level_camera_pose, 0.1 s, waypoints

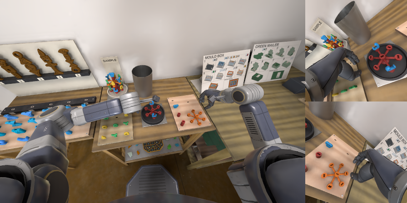R 304 481 359, 0 100 0, -19 0 98, 33, tips 14 23 125, 24 70 126, 7 71 125, -10 40 66, -22 39 60. L -88 494 336, 0 100 0, 22 0 -97, 25, tips 14 -27 124, 23 -67 125, 6 -67 125, -10 -40 66, -22 -39 59. Base. Head -3 52. Camera 594, 0 79 62, 100 0 0
R576620340500600500481500598033t500500500i500500500m500500500r500500500l500500500 L478623334500600500522500403025t500500500i500500500m500500500r500500500l500500500 B500500500 E500500

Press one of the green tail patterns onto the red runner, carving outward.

R576620340500600500482500598032 L472625329500600500526500404026t500501500l500500499
